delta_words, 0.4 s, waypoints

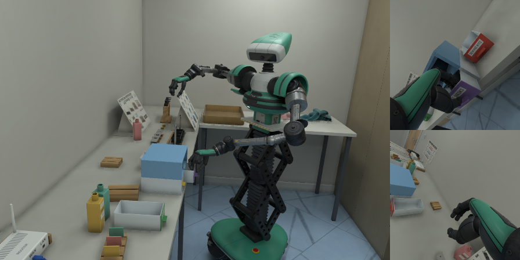R -105 354 1923, -28 94 -20, -75 -34 -56, 26, tips 15 27 124, 23 67 125, 7 67 125, -10 40 66, -22 39 59. L 27 661 1492, -39 87 -31, 92 39 -8, 20, tips 15 -30 124, 24 -64 125, 7 -65 125, -10 -41 64, -21 -39 58. Base. Camera 719, 1 29 96, 100 -4 0

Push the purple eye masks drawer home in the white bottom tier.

R down 1 near 1t500500500i500500500m500500500r500500499l500500500 L up 4 tipaway 0 close 1t500500500i500500500m500500499r500500502l500500501 B500500501
